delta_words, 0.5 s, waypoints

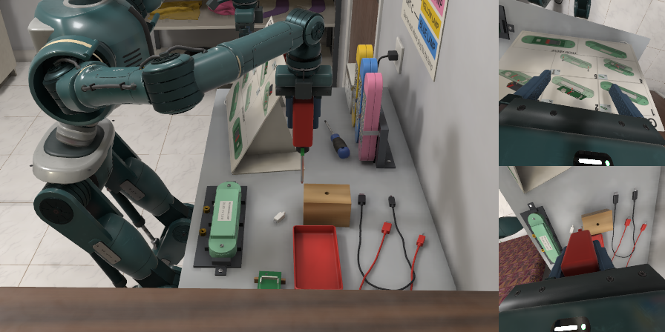R 92 607 1012, 1 100 0, 100 -1 -9, 42. L -28 611 1405, 0 100 0, 5 0 100, 110. Base. Camera 1638, -2 58 82, 100 3 0

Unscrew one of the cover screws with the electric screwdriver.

R left 138 down 22 away 41 tipaway 0 close 10 L right 0 B500500500
